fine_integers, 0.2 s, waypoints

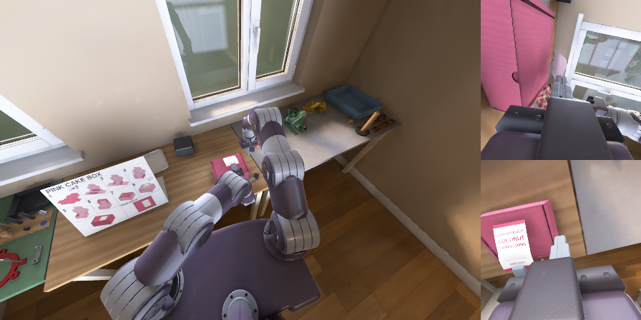R 562 -268 931, 1 0 -100, 0 -100 0, 0. L 504 -158 922, 98 0 -19, 19 -1 98, 0. Base. Camera 13 -27 1678, 55 -19 -81, -33 -94 0
56191,-26776,93127,31369,-54,96,0,50364,-15755,92217,13576,13432,11165,23,0,0,0

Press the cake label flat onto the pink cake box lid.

56457,-25433,93099,32006,1058,895,44,50246,-15877,91528,13712,13585,11042,25,-8,1,-2
